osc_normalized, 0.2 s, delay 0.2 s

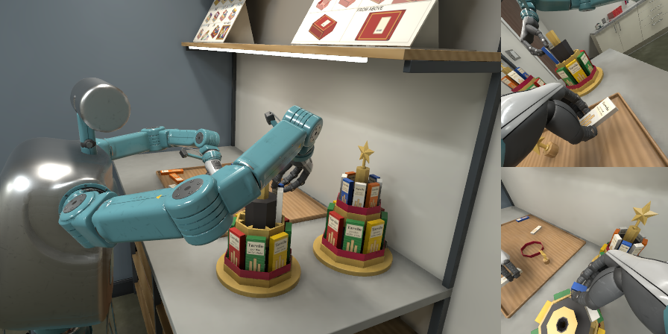R 563 -274 234, -32 47 -83, 95 20 -25, 16, tips 15 30 124, 22 60 126, 4 63 125. L 487 8 80, -15 -15 -98, -18 98 -12, 23, tips 15 -28 124, 22 -65 125, 4 -66 125. Base. Camera 109 -1007 568, 42 85 -32, 90 -44 3

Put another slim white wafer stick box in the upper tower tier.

[-0.044, 0.188, 0.047, -0.016, -0.158, 0.078, 0.31, 0.000, 0.000, 0.000, 0.000, 0.000, 0.000, 0.000, 0.000, 0.000, 0.039, -0.001, 0.081, -0.084, 0.166, 0.140, 0.83, 0.000, 0.000, 0.000, 0.000, 0.000, 0.000, 0.000, 0.000, 0.000, 0.000, 0.000, 0.000]
